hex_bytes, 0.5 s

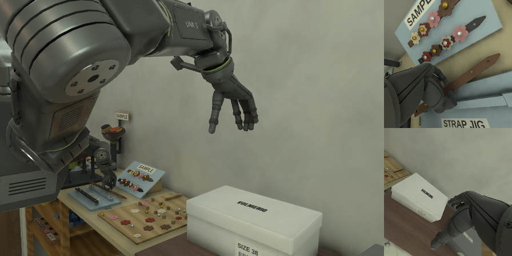R 78 76 614, 0 100 0, 73 0 68, 81, tips 13 -10 103, 18 89 104, 3 90 105, -11 90 102, -24 88 86. L -385 471 1304, -24 95 -22, -37 -30 -88, 6, tips 15 -25 91, 16 -50 91, 6 -37 56, -8 -34 51, -18 -33 46. Base. Camera 494, 0 13 99, 100 -2 0

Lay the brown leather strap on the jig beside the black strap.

8017FC7FE8008008000008008008008008008008008008008008008008008008007BD8E4755A55857B1FFFF8008008008008008008008008008008008007FD7F37F4800800800
